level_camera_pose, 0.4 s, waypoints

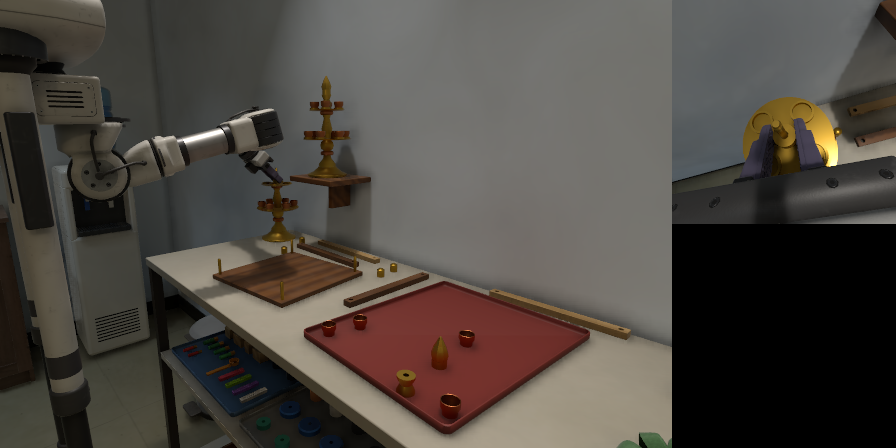R -207 173 1460, 57 71 42, 59 0 -81, 25. Base. Camera 387, 0 22 97, 100 1 0
R448543615557571542559500419025 B500500500

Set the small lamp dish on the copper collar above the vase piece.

R448543615557571542559500419036
